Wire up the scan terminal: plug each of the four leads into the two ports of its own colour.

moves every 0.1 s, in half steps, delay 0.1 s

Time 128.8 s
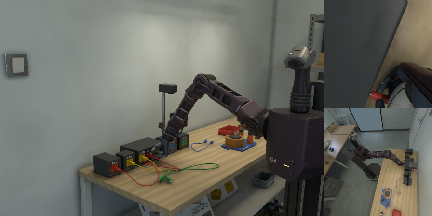C511 R487635620417539460532592523002t509530589i515553592m505538553r491536547l482535543e549543604

R500500498t504491502i499506500m500499506r500499504l501498502
Rt504495501i500502500m500498506r500499503l500498504
Ri500499500m500500505r500499505l500499503
R505500493i500498500m500500504r500499504
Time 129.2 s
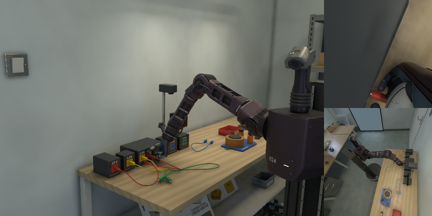C511 R487635620417539460532592523010t513523590i515557591m505536559r491534551l482533546e549543604

R514500486t501500500r500499504l501500501
R521500481m500500502r500500502l501500501
R523498479l500500501
R518498484r500500501l500500501
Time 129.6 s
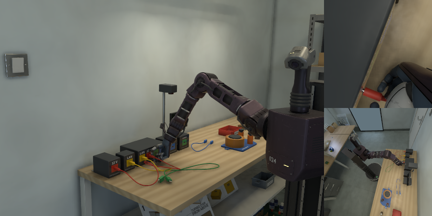C511 R490635617417539460532592523010t514523590i514556591m505536562r491534555l482533548e551541605

Rl500500501
R505500497l500500501
Rl500500501
Rl501500501
hold
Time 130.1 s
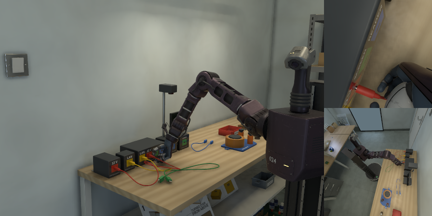C511 R491635616417539460532592523010t514523590i514556591m505536562r491534556l482533549e552540605

R498500498
R494502499l500500501
hold
hold
hold
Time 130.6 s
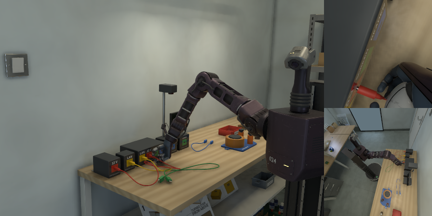C511 R491635616417539460532592523010t514523590i514556591m505536562r491534556l482533550e552541605

Rt500504500i500495500
hold
Rt500504500i500495500
Ri500495500
Ri500495500
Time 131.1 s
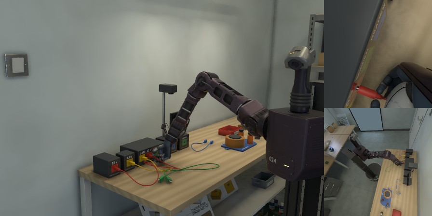C511 R491635616417539460532592523003t514528590i515550592m505536562r491534556l482533550e552541605

Rt500502500i501495500
Rt500499500i500498499
Rt501505498i501493497m500500499r500500498l500500499
Rt501508496i502491495m500500497l501500498
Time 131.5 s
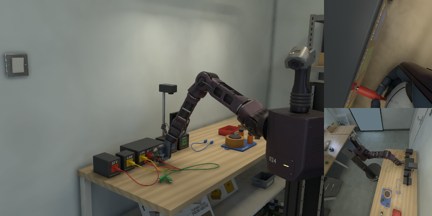C511 R491635616417539460532592523000t514529590i516546592m505536562r491534555l482533550e552541605

Rt501506497i502493496r500500497
Rt501506498i501493497m500500497l501500498
Rt501507497i500492496m500500497r500500498l501500498
Rt501509496i501491495r500500498l500500498
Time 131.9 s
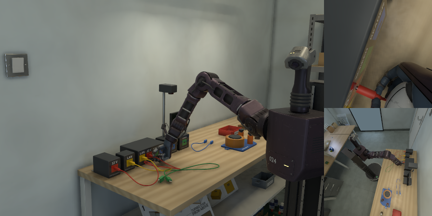C511 R491635616417539460532592523000t515530590i516544591m505536558r492534552l483533547e552541605

Rt502511494i502489493m500500497r500500498l500500498
Rr500500498l500500498
Rt502512494i503488493m500500498r500500498
Rt502516491i503484489m500501498r500501498l500501498
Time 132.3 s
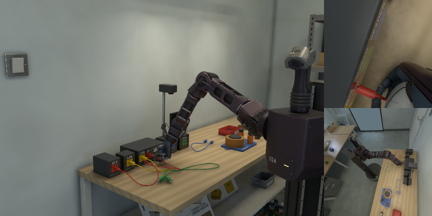C511 R491635616417539460532592523000t515531589i516544591m506536555r492533550l482533545e552541605

R500498502t503517490i504484488r500501498
R497496504i504484488
R495496507t503516490i504485488m500501499r500501499l500501499
R493496509
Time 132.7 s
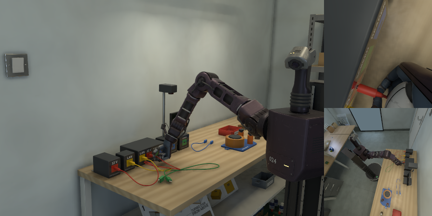C511 R490635615417539460532592523000t514534589i516541591m506538553r492534548l482534543e551541605

R492496511r500501499
R490496511r500501499
Rt504516490i504484487
hold
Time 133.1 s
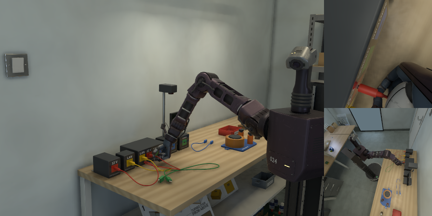C511 R490635616417539460532592522000t514534589i516542591m506538552r492536547l482535543e551542605

hold
R495498505
R500498502
R502498498
R503500496
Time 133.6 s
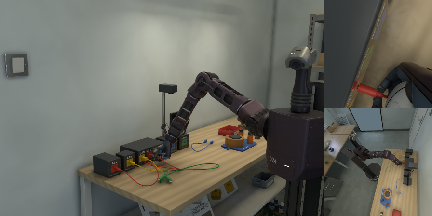C511 R490635616417538460532592523000t514534589i516542591m506538552r492536547l482535543e552541605

R503498496
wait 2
Rt503514491i503486489m500500501
Rt502506496i501495495m500500503r500500503l501499502
Rt501495500i499507499m500499507r500498507l501498505
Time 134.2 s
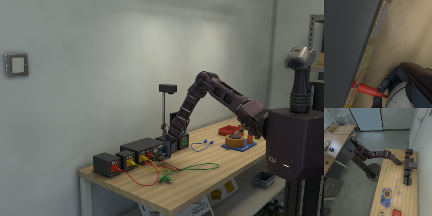C511 R490635615417539460532592523000t514534590i516542591m506538553r492536547l482535543e552541605

Rt501492501i498511501m500498507l500499504
Ri496511501m500499508r500499503
Rt500495501i498507500m499500506r500500503l500500501
Ri499502500m500501502r500500503l500500501
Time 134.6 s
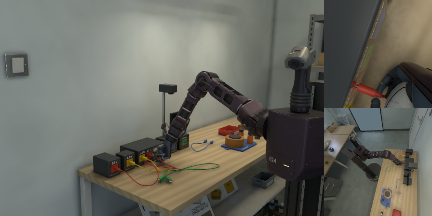C511 R491635615417539460532592523004t515527590i515553592m506536562r492534553l482533547e552541605

Ri500499500r500500502l500500501
R502500498l500500502
R504500499
R506498499
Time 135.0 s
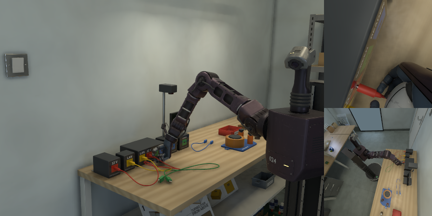C511 R491635615417539460532592523007t515526590i515553592m506537562r492534556l482533549e552541605

R506498499
R506498499
hold
hold
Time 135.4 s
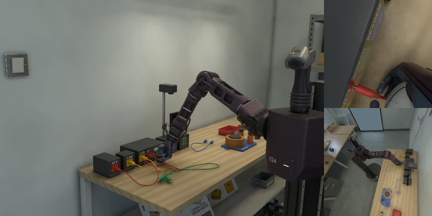C511 R492635615417539460532592523006t515526590i515553592m506537562r492534556l482533550e553540606

hold
R498498500t500504500i501495500
R496498499
hold
R500500498t500501499i500497499r500500499
Rt501508496i502491495m500500498r500500498l501500499
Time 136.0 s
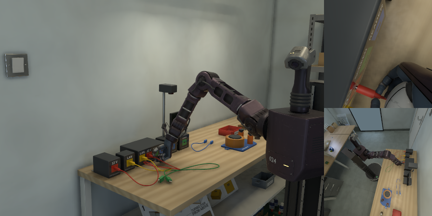C511 R491635616417539460532592523001t515529590i516549592m506537562r492534556l482533550e552541605

Rt502514492i503486491m500500497r500500497l501500498
hold
Rt501507497i501493497m500500497r500500498l501500498
Rt500502499i500497499r500500498l500500498
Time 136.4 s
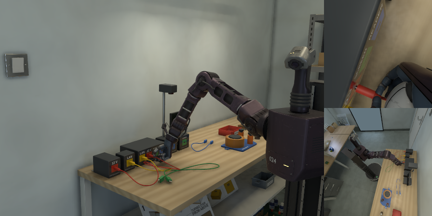C511 R491635616417539460532592523000t515532589i516546590m506537560r492534553l483533548e552541605

Rt500500501i499499500m500500497r500500498l500500498
Rt500501500i499498500r500500498l500500498
Rm500500498r500501498l500501499
R498498500m499500500r499501499
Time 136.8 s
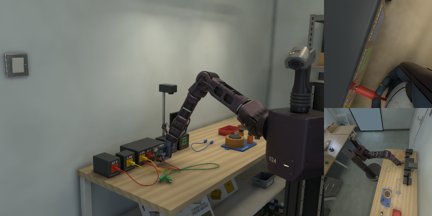C511 R491635616417539460532592523000t514531590i516546592m506537556r492534551l482533545e552541605

R498498502m500500501r499501501l500500501
R496498501t500501500i500498499m500500502r500500502l500499502
R494498503t501501500m500500503r500500502
R491496505r500500502
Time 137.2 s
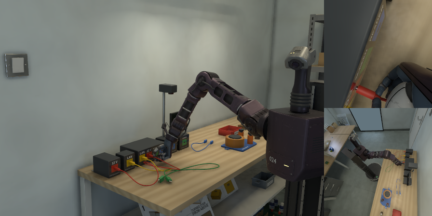C511 R491635616417539460532592523000t513531590i515547592m506537557r492534551l482533547e552541605

R491496505i500498499l500500501
Rm500500501
R494498503r500500501
Rt501501500m500500501l501500501
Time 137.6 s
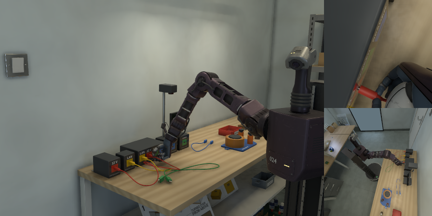C511 R490635616417539460532592523000t513530590i515548592m505537560r492534553l482533548e551541605

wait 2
R493498505t502503499i501495498
Rt503507497i502492496m500500499r500500499l500500499
R493498505t503510495i502489494m500500497r500500498l500500498
R491498505
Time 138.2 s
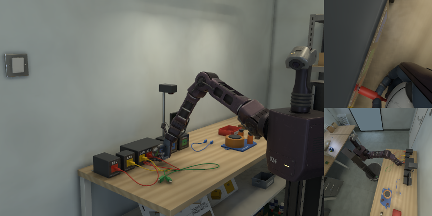C511 R490635617417539460532592522000t513531591i517548592m505537559r492534553l482533548e551541605

R489498507m500500497r500500498l500500498
Rt503510494m500500497r500500498
R491496505r500500498l500501498
hold
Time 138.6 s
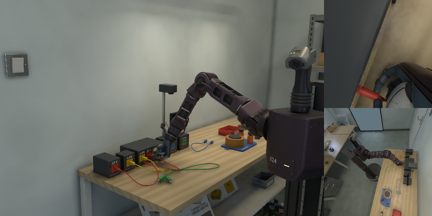C511 R490635617417539460532592522000t511531590i519548592m505537555r492534550l482534545e550542604

Rm500501498r500500498l500501498
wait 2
R496498499m500500499r500501499l500501499
R500498498
hold
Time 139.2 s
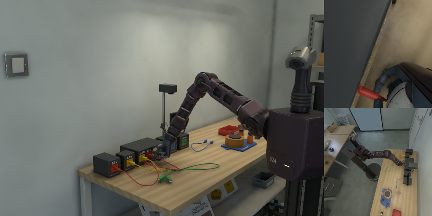C511 R490635617417539460532592522000t511531590i519548592m505538553r492535548l482535543e551541605

hold
Rt504510495r500501499
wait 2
Rt504509496i498490494m500500501r499500500
Rt503502498i497497497m500499504r500499501l501499503
Rt502495501i495505499m500498507r500499505l501498505
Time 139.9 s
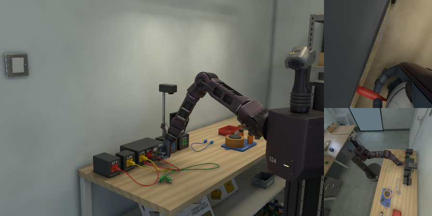C511 R490635617417539460532592523000t512531590i520548592m505538553r491536547l482535543e551541605

Rt502492501i496508499m500500505r500498507l501498506
Rt503492501i498508500m500500505r500499506l500499502
Ri499504500m500500504l500500501
Rt500499500m500500503l500500502
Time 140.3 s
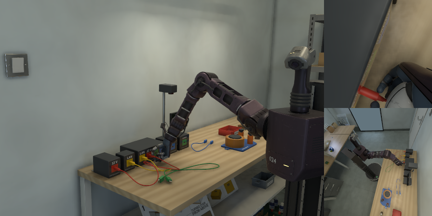C511 R490635617417539460532592523010t515523591i515556591m505536560r492534554l482533548e551541605

Rr500500501l500500501
R510494501l500500501
R523486507
R537472509
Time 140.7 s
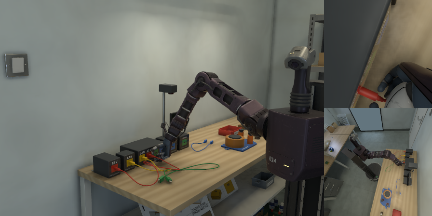C511 R491634618417539460532592523011t514523591i514556591m505536562r492534555l482533550e552540605

R546456502
R550440489
R550426473e542430476
R549420464
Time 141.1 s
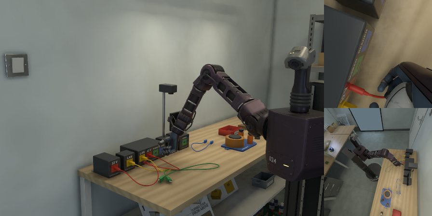C511 R501623617417539460532592523011t514523591i514556591m505536562r492534556l482533550e559528602

R550418463
R541434469
R521464483
hold
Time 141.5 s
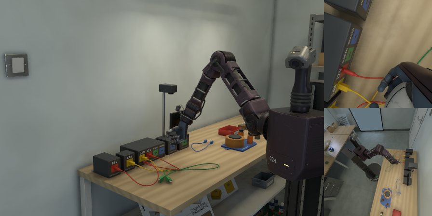C511 R509610611417538461532592523011t514523591i514556591m505536562r492534556l482533550e566517594

hold
hold
hold
Rt500500501i500501502
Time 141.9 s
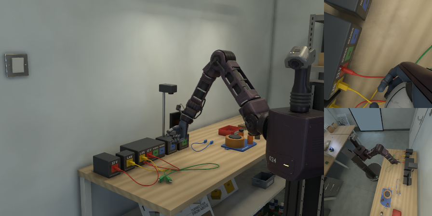C511 R509610611417539460532592523011t514523591i514556591m505536562r492534556l482533550e566517594

Rt500495507i500507509m499501510
Rt500483513i501520514m499511528
Rt500474511i504525510m499537539
Rt499474505i503521503m500548530
